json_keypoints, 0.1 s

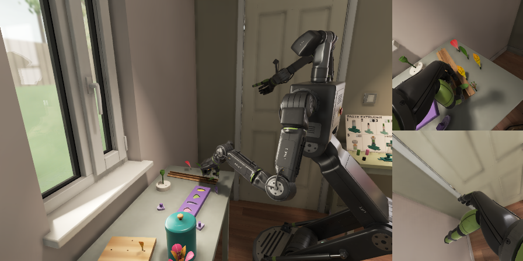R 434 -288 464, 93 14 -35, 5 -97 -25, 96, tips 15 -12 123, 21 106 124, 4 106 125, -13 107 122, -28 104 102. L 432 242 36, 6 -27 -96, -99 -15 -2, 9, tips 18 -30 107, 18 -64 108, 6 -43 75, -10 -40 67, -21 -39 59. Base. Camera -188 1086 577, 62 -73 -27, -77 -64 -2
{"right": {"points": [323.0, -304.4, 506.6, 431.5, -232.0, 479.2, 436.8, -344.1, 449.7], "thumb": [14.9, -12.0, 123.1], "index": [21.1, 105.6, 124.2], "middle": [3.9, 106.3, 125.3], "ring": [-12.5, 106.7, 121.6], "little": [-28.1, 104.4, 102.2]}, "left": {"points": [424.3, 274.3, 151.3, 417.3, 239.7, 35.7, 445.7, 244.0, 36.2], "thumb": [17.7, -30.1, 106.6], "index": [18.1, -64.4, 108.1], "middle": [6.4, -43.2, 74.5], "ring": [-9.9, -40.1, 66.5], "little": [-21.0, -39.3, 59.3]}, "base": [0.0, 0.0, 0.000]}

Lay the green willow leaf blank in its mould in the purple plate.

{"left": {"points": [424.3, 275.0, 143.4, 417.3, 239.4, 28.2, 445.9, 243.9, 28.6], "thumb": [17.7, -29.9, 106.7], "index": [18.0, -64.5, 108.1], "middle": [6.4, -43.2, 74.7], "ring": [-9.9, -40.1, 66.7], "little": [-21.2, -39.3, 59.3]}}
